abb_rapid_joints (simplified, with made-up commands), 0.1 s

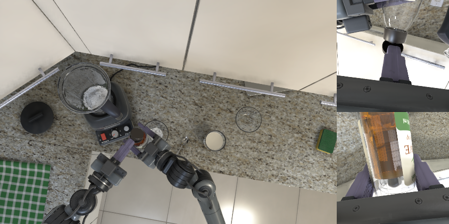R joints 16 4 0 101 -39 -40 21, 656 -129 340, 83 44 -34, -47 88 0, 63. L joints 91 25 -113 92 14 -9 92, 627 -112 443, 52 -84 -16, 85 53 0, 0. Torso joints 757. Base. Camera 551 -191 1386, 13 -7 -99, -37 -93 1
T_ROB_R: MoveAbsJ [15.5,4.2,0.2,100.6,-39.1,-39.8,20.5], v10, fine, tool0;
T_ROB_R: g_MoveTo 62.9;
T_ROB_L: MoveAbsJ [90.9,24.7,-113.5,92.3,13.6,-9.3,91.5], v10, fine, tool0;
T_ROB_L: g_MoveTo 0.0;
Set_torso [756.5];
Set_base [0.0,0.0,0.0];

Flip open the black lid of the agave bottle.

T_ROB_R: MoveAbsJ [15.6,4.2,0.2,100.7,-39.2,-39.8,20.6], v20, fine, tool0;
T_ROB_R: g_MoveTo 57.6;
T_ROB_L: MoveAbsJ [94.0,22.9,-112.5,91.2,6.3,-9.1,95.6], v150, fine, tool0;
T_ROB_L: g_MoveTo 0.5;
